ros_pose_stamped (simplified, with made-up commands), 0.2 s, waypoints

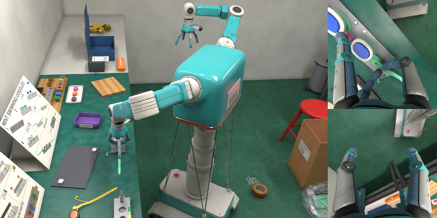R 346 -420 255, -1 0 -100, 70 72 -1, 126, tips 0 -73 123, 72 0 123, 0 72 123, -72 0 123. L 274 445 33, 7 -9 -99, -80 -61 0, 7, tips 0 10 111, 89 0 114, 0 -10 111, -100 0 105. Base. Camera -464 1404 1043, 39 -74 -55, -87 -49 4
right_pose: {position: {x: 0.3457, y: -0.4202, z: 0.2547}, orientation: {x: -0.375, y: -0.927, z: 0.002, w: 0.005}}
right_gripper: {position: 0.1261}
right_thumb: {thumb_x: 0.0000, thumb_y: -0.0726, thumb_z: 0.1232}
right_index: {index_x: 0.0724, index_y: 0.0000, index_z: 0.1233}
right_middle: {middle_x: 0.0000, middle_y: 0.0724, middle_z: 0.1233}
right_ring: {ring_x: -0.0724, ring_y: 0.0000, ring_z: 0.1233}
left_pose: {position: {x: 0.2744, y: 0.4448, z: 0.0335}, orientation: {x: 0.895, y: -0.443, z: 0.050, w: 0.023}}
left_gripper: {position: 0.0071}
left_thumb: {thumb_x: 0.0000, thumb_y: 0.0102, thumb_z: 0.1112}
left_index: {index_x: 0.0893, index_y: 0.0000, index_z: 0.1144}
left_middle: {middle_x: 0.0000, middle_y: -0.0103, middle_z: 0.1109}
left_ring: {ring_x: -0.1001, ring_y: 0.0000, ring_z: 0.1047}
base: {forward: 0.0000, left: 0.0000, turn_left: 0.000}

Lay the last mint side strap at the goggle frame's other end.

left_pose: {position: {x: 0.2758, y: 0.4461, z: 0.0323}, orientation: {x: 0.899, y: -0.435, z: 0.050, w: 0.023}}
left_gripper: {position: 0.0000}
left_thumb: {thumb_x: 0.0000, thumb_y: 0.0067, thumb_z: 0.1085}
left_index: {index_x: 0.0930, index_y: 0.0000, index_z: 0.1109}
left_middle: {middle_x: 0.0000, middle_y: -0.0058, middle_z: 0.1077}
left_ring: {ring_x: -0.1000, ring_y: 0.0000, ring_z: 0.1049}
base: {forward: 0.0002, left: 0.0000, turn_left: 0.000}
